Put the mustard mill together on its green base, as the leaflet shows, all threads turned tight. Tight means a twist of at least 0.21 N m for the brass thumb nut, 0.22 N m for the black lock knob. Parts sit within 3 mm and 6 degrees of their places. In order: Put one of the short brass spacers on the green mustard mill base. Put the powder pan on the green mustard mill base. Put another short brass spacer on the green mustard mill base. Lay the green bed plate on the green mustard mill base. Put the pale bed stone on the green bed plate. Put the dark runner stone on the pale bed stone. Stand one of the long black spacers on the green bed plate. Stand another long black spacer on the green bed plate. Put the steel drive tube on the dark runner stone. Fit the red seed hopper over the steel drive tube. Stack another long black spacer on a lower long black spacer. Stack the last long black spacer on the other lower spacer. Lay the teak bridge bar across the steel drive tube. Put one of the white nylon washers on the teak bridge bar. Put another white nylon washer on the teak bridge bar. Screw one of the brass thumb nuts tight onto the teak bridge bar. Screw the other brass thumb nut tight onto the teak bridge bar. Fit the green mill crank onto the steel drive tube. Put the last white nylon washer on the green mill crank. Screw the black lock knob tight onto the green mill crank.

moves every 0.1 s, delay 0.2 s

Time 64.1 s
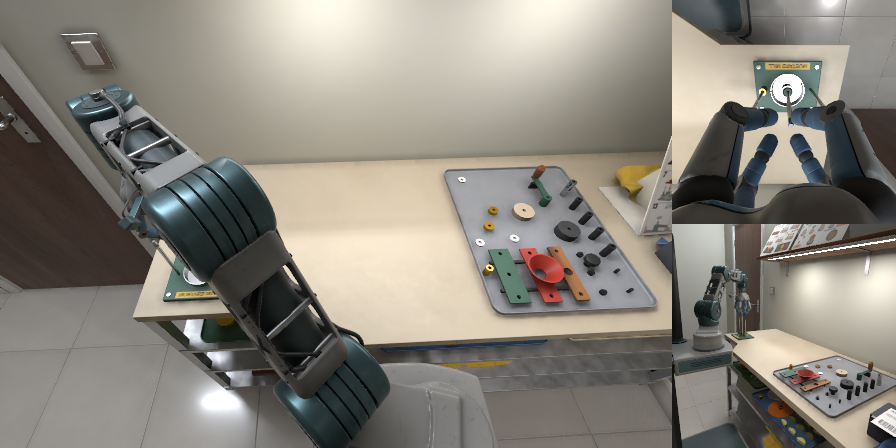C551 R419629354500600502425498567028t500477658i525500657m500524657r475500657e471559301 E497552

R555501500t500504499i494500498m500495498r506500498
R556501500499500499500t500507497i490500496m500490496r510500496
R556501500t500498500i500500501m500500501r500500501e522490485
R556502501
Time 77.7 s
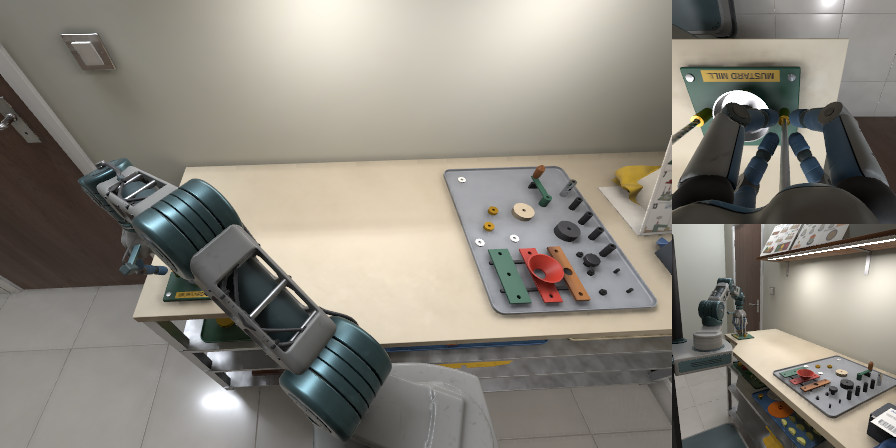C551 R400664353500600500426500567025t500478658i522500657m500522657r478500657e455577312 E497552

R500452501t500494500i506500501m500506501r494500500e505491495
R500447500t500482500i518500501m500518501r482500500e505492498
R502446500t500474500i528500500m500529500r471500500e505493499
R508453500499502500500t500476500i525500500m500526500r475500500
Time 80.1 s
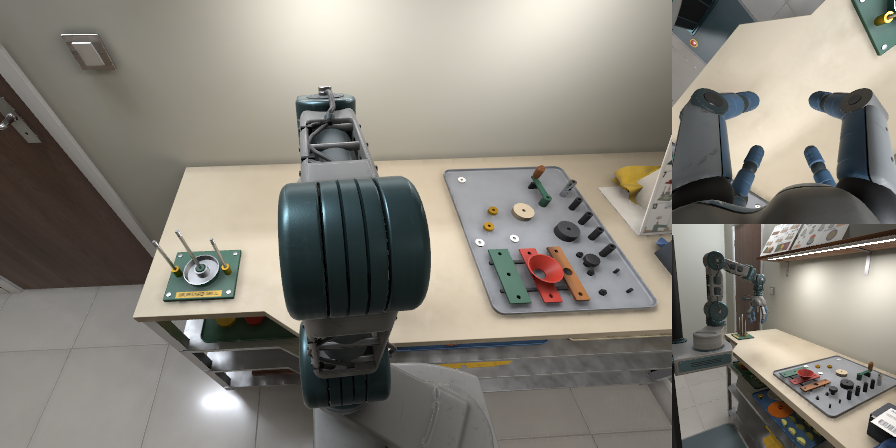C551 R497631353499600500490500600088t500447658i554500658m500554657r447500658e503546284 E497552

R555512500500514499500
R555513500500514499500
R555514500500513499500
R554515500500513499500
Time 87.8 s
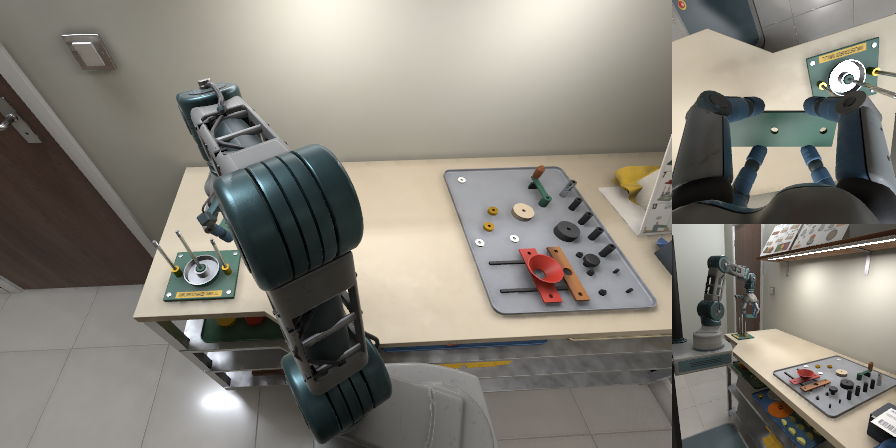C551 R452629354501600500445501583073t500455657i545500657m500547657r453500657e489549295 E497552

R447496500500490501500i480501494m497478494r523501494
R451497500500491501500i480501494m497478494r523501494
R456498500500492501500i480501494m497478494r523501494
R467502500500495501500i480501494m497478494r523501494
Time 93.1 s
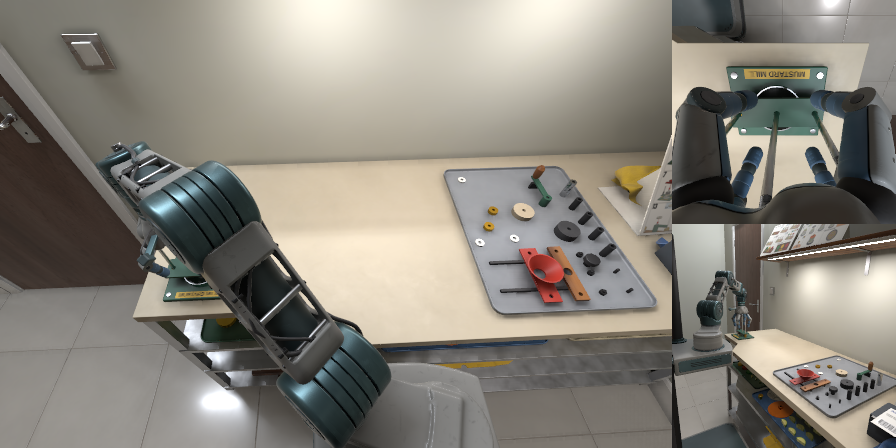C551 R412656353500600500426500567093t500444657i556500657m500556657r444500657e464566308 E497552

R500462500
R500455500
R500455500
R502460500t500506500i494500500m500494500r506500500
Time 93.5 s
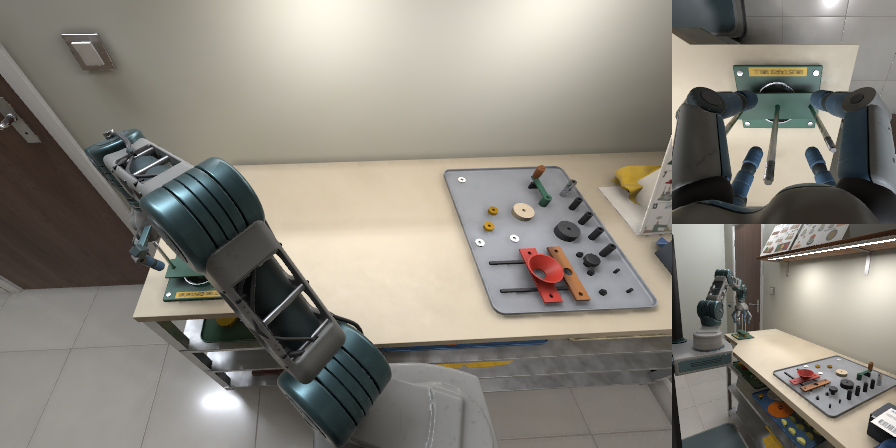C551 R412646353500600501426499567093t500444657i556500657m500556657r444500657e465564307 E497552

R508473502t500512500i488500500m500488500r512500500
R517487504t500501500i498500500m500498500r501500500
R531497508t500504499i492500499m500492499r508500499e517489494
R542501510t500504500i495500500m500496500r504500500
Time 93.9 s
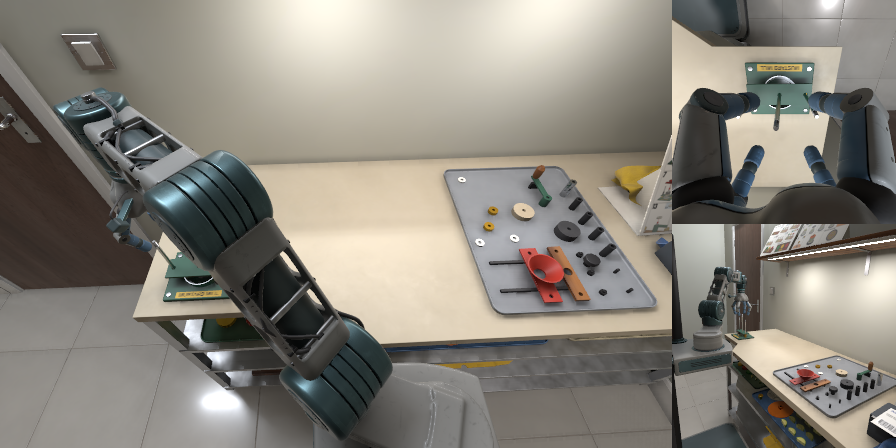C551 R414630353500600501425499567082t500450657i551500657m500551657r449500657e469561306 E497552

R549502511t500504500i495500500
R553503512t500500501i500500501m500500501r500500501
R555503513t500505499i491500498m500491498r509500498
R555503512t500502500i499500500m500498500r501500500
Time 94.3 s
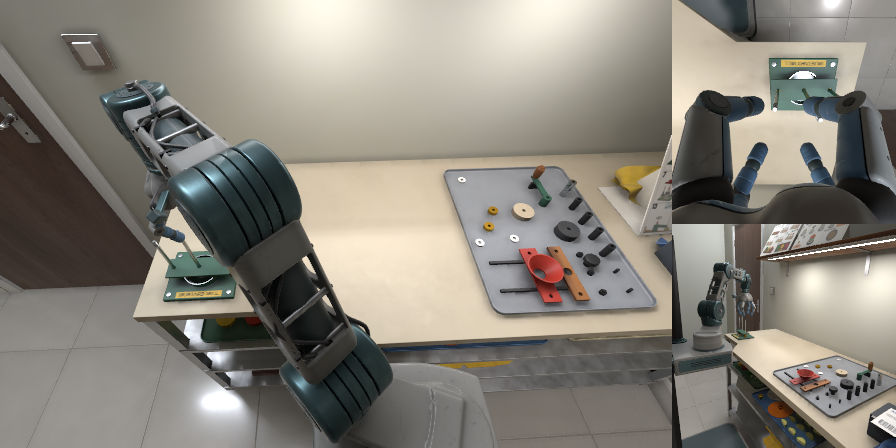C551 R430630357500600501425499567071t500455657i545500657m500545657r455500657e478555304 E497552

R554503512t500506499i491500498m500492499r508500498
R554503513t500499501i503500501m500503501r497500501
R554503513m500503501
R554504513e516497500
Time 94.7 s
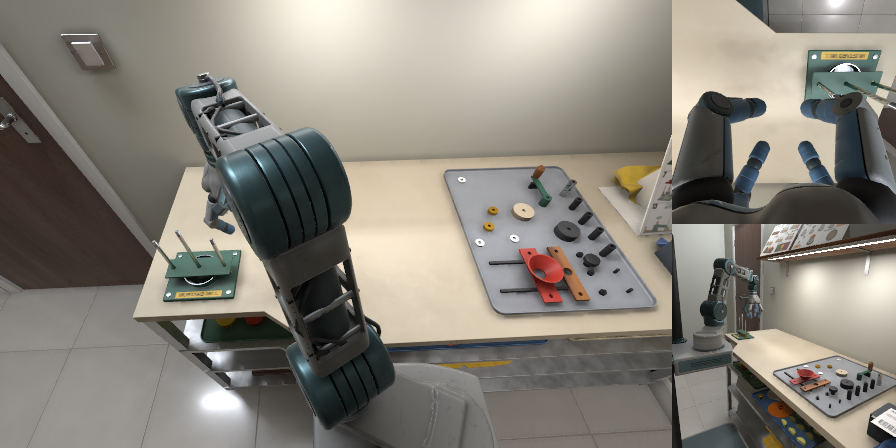C551 R453631363499600501425499567064t500458657i540500657m500541656r459500656e490550302 E497552

R554504512
R553503512
R554504513
R554505513
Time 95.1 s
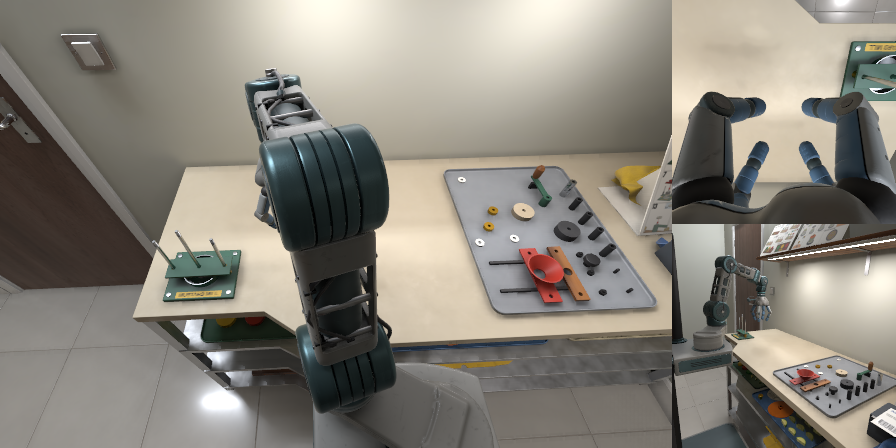C551 R477633368499600501425499567067t500457658i543500657m500543657r457500657e498548302 E497552

R554505512
R554505513
R554506513
R553508512
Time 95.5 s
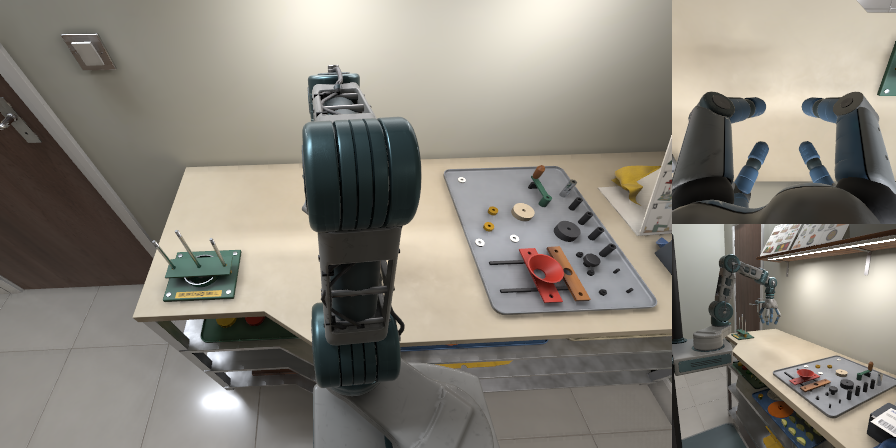C551 R500635374500600501425499567068t500457658i543500658m500543657r457500657e506548305 E497552

R553508512
R554509513
R553510513
R553510512e521506522
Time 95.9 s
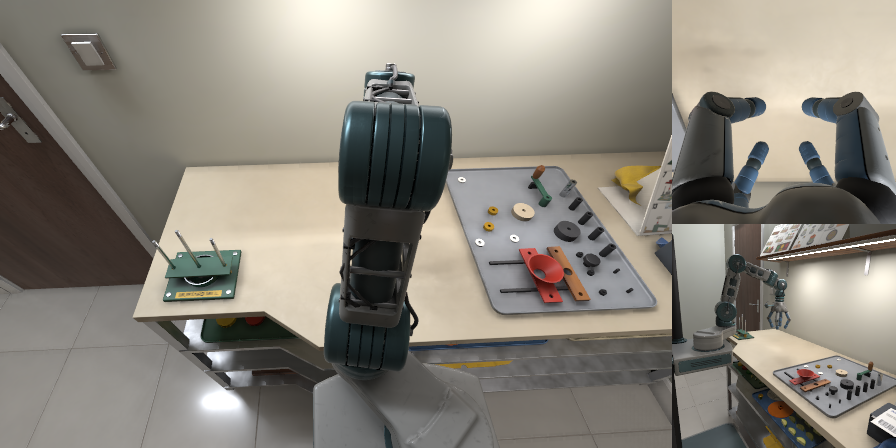C551 R523638379500600500425500567068t500457658i543500658m500543657r457500657e514548312 E497552

R553510512
R552511512
R553513513
R553513512
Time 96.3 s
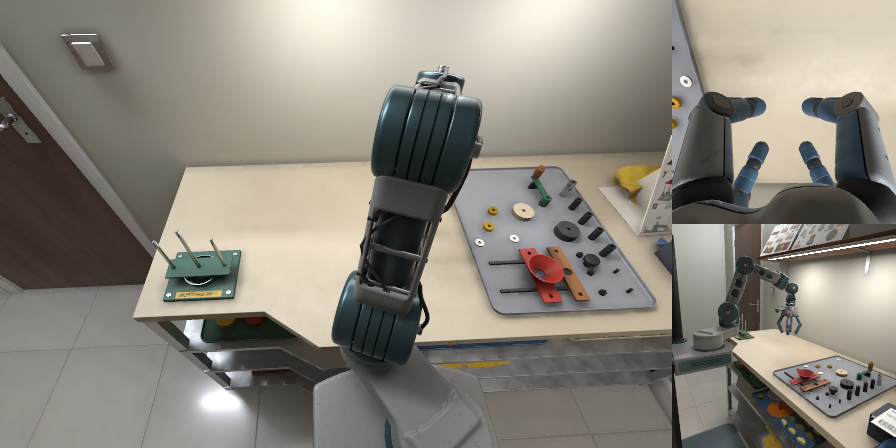C551 R547642385500600500425500567068t500457658i543500658m500543657r457500657e524550322 E497552

R552513512
R552514512
R552514512
R552514512
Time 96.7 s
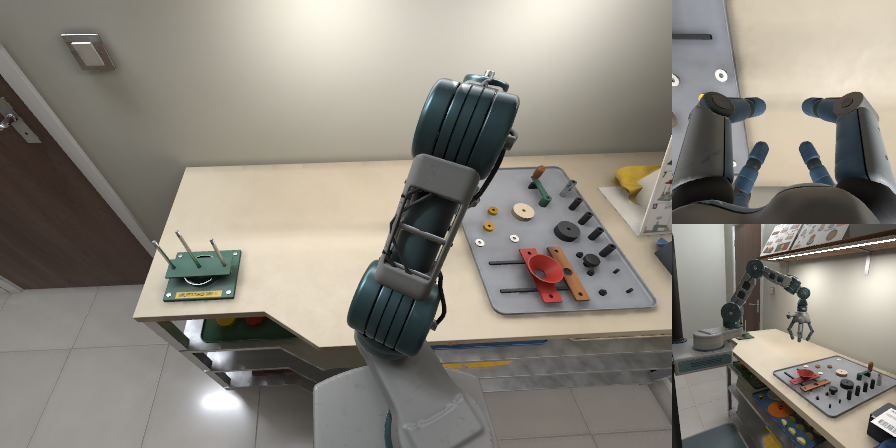C551 R569648390500600500425500567068t500457658i543500658m500543657r457500657e538555332 E497552

R552514512
R552514512
R552514512500500500500
R552514512e538527516
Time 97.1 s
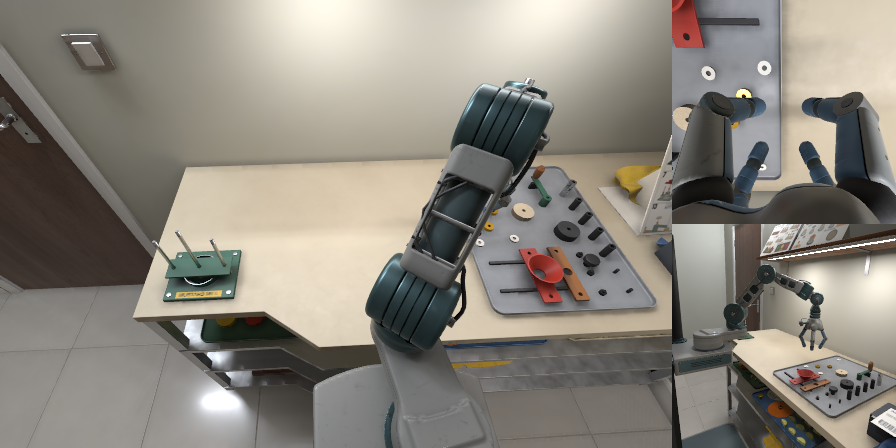C551 R592654396500600500425500567068t500457658i543500658m500543657r457500657e554562340 E497552

R553514512e538530514
R552514512
R550513512
R546513511
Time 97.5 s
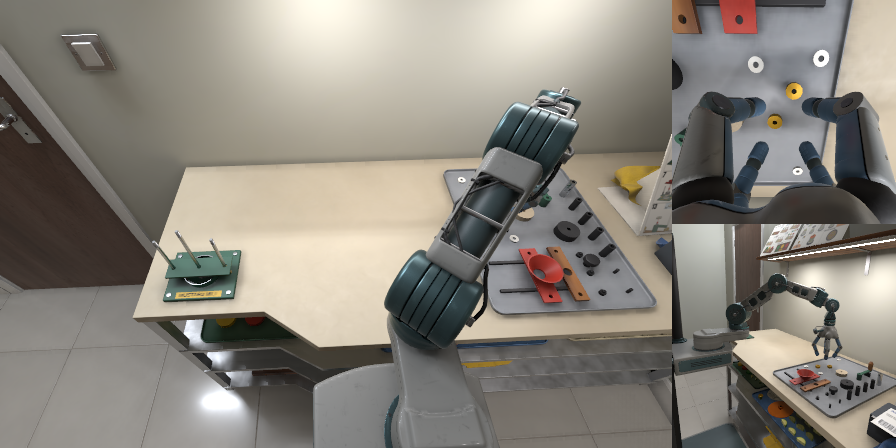C551 R614660401499600499425500566068t500457658i543500658m500543657r457500657e572573348 E497552

R534514509
R522514506
R510509503
hold
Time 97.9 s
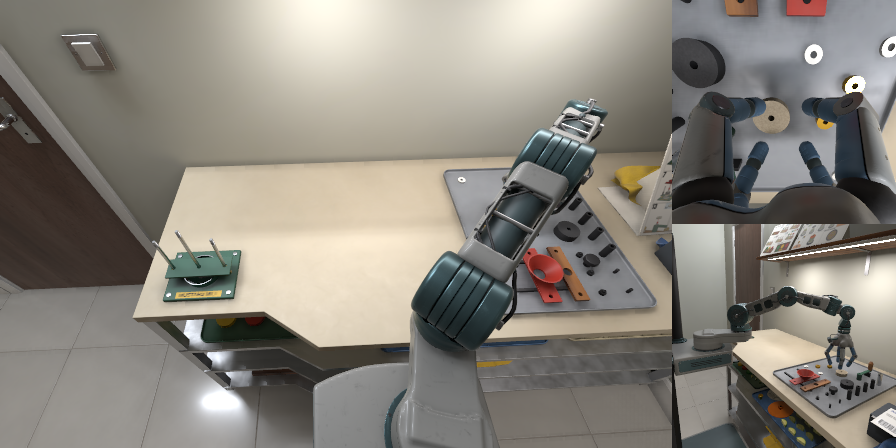C551 R633666405499600499425500567068t500457658i543500658m500543657r457500657e588587352 E497552

hold
hold
R502507500
R503513500
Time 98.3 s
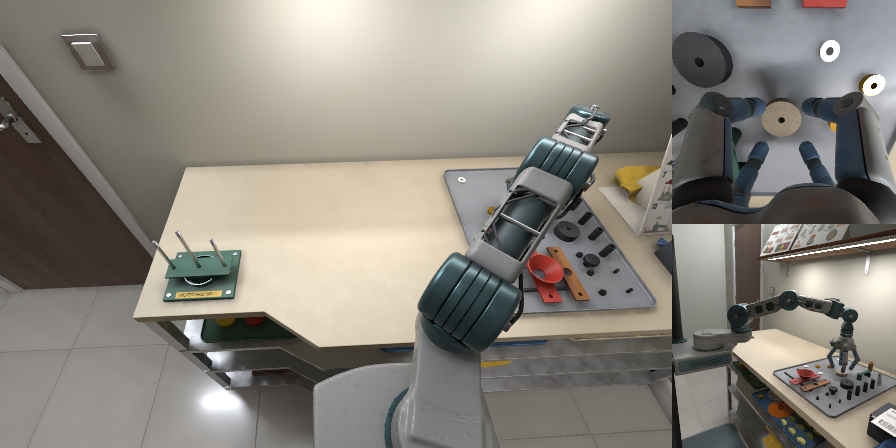C551 R636668406500600500425500567068t500457658i543500658m500543657r457500657e590590352 E497552

R503515500
R501513500
R500508500
R499503500
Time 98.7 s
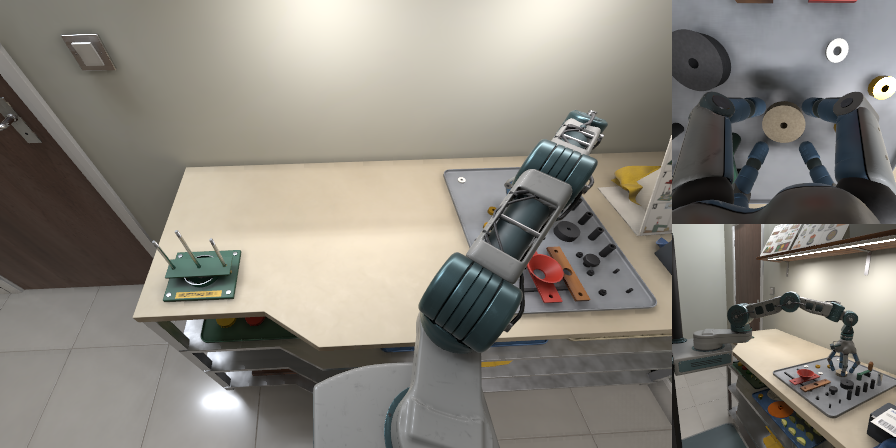C551 R637673406500600500425500567068t500457658i543500658m500543657r457500657e591592352 E497552

hold
Rt500505500i495500500m500495500r505500500
hold
Rt500505500i495500500r505500500
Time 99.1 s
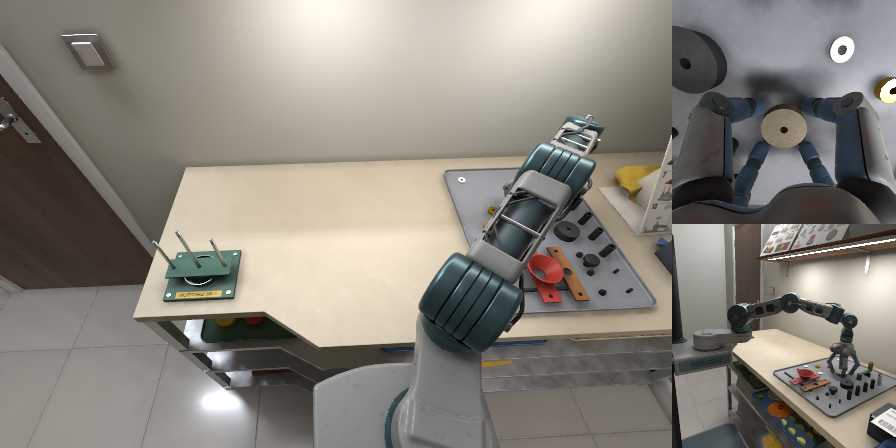C551 R637675406500600500425500567067t500457658i543500658m500543657r457500657e591593353 E497552

Rt500505500i495500500m500495500r505500500
Rt500504500i495500500r505500500
Rt500502499i496500499m500497499r503500499
Rt500506497i490500496m500491497r509500497
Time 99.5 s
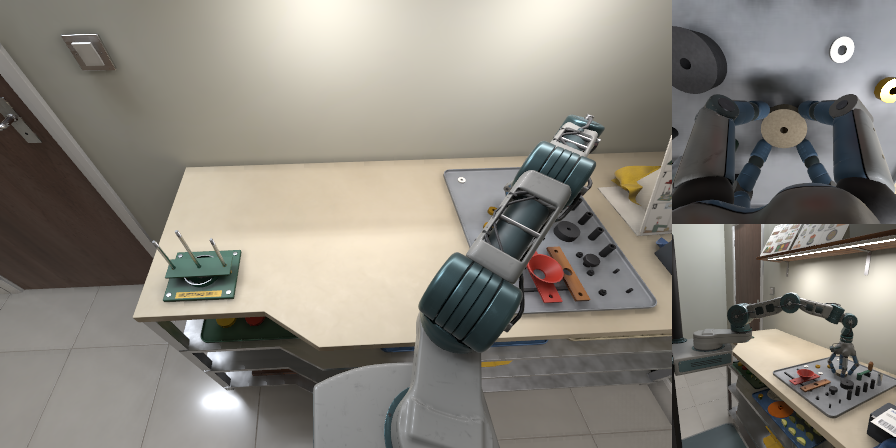C551 R637675406500600500425500567055t500463658i537500658m500537657r463500657e591593353 E497552

Rt500511495i483500493m500484494r515500494
Rt500511496i483500493m500483494r517500494
Ri484500494
hold
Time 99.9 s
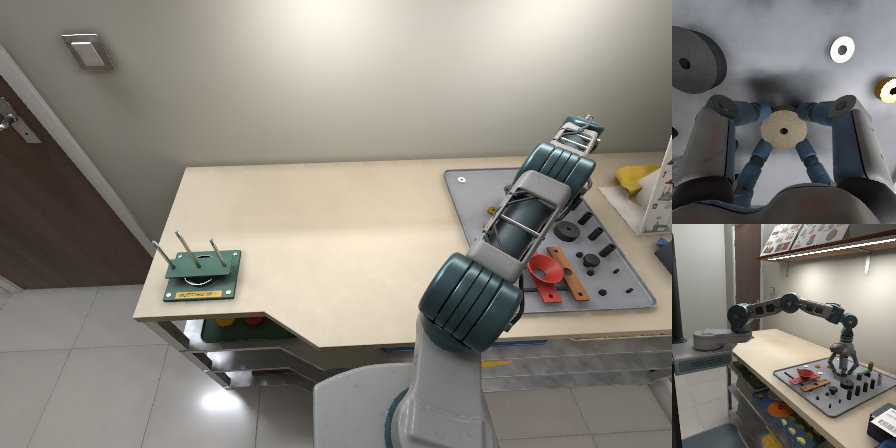C551 R637675406500600500425500567051t500465656i535500657m500535657r465500657e591593353 E497552

hold
R496491499
R491482498
R478481495
R464485491
R453487489
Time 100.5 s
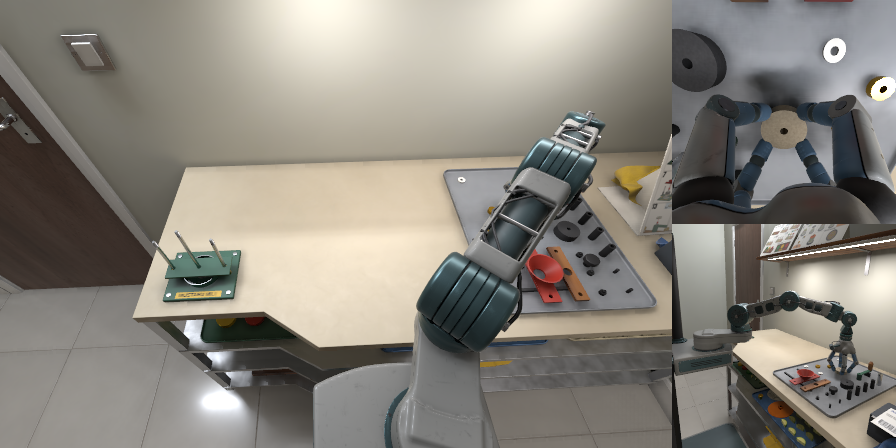C551 R635672406500600500425500567050t500465656i535500657m500535657r465500657e589590352 E497552

R448487488e456469490
R447488487
R446488487
R446488487
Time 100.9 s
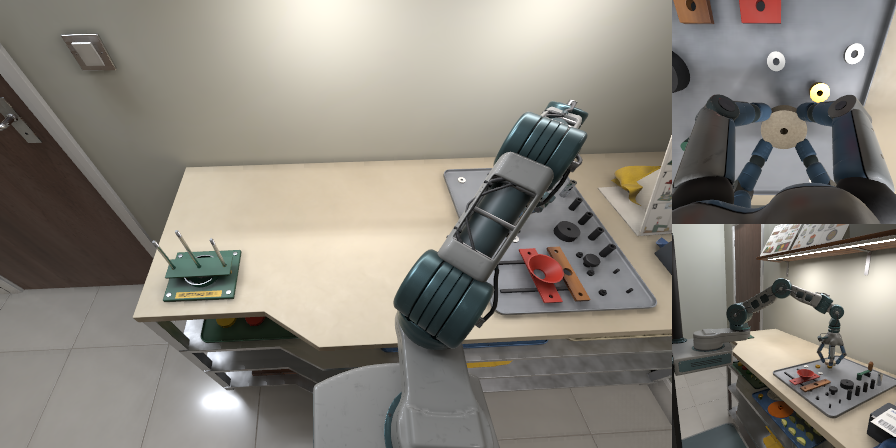C551 R617666401500600501425500567050t500465656i535500657m500535657r465500657e574575349 E497552

R446488488
R446488488
R446488488
R447489487
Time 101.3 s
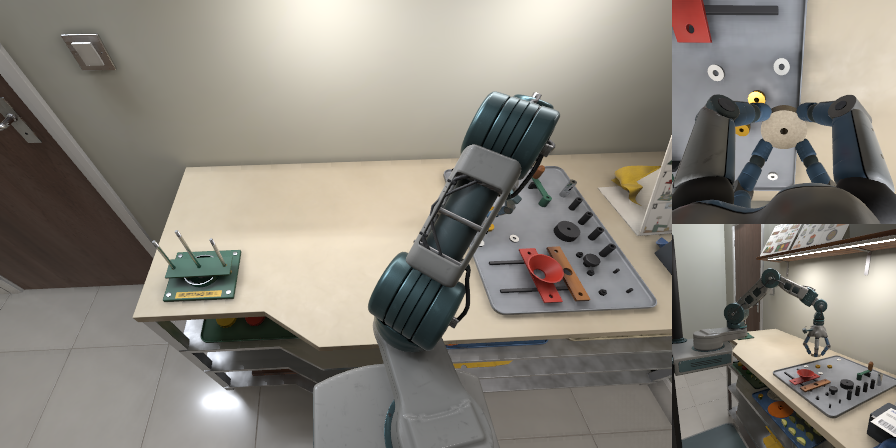C551 R594661396500600501425500567050t500465656i535500657m500535657r465500657e556564342 E497552

R447489488
R447488488
R446488488
R446488487e465492479
